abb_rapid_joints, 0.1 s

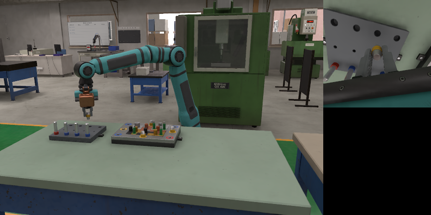R joints 33 12 87 0 81 -70, 664 -389 947, 0 0 -100, -61 80 0, 21. Camera 1772 459 1331, -90 -36 -26, -37 93 -1
MoveAbsJ [32.8,11.7,87.0,-0.3,81.0,-70.0], vmax, fine, tool0;
g_MoveTo 21.5;

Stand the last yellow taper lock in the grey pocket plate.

MoveAbsJ [28.4,8.5,90.9,0.0,80.4,-65.8], vmax, fine, tool0;
g_MoveTo 18.5;
